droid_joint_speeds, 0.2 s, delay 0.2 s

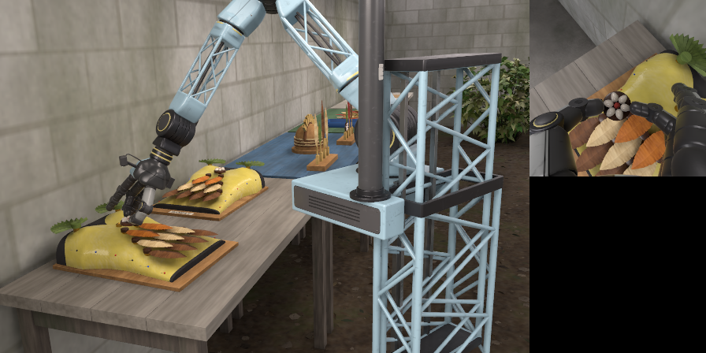R joints -17 37 32 118 39 3 9, 505 534 953, 11 54 -84, 99 -16 2, 39, tips 0 -33 159, 30 97 176, 0 29 161, -30 95 176. Torso joints 530. Base. Camera -791 1042 1399, 77 -58 -25, -61 -79 -4

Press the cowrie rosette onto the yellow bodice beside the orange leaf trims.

[-0.27, -0.06, -0.35, -0.04, 0.36, -0.21, 0.32, 0.84, 0.000, 0.000, 0.000, 0.000, 0.000, 0.000, 0.000, 0.000, 0.000, 0.000, 0.000, 0.000, 0.000, 0.000, 0.000, 0.00]
